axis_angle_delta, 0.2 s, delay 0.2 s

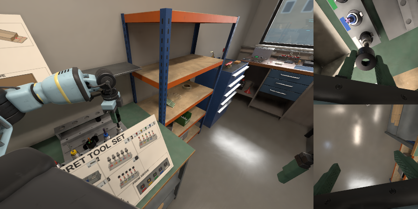R 319 -280 303, 0 1 -100, 17 99 1, 110. L 439 365 221, 0 0 -100, 94 34 0, 37. Base. Camera 115 30 605, 76 28 -58, 34 -94 0

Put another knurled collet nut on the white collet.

right position: 0.0 0.0 0.0
left position: 0.0 0.3 -4.2; rotation: -0.60 -0.01 -0.80 0.1; gripper: 2.7
base: 0.0 0.0 0.0
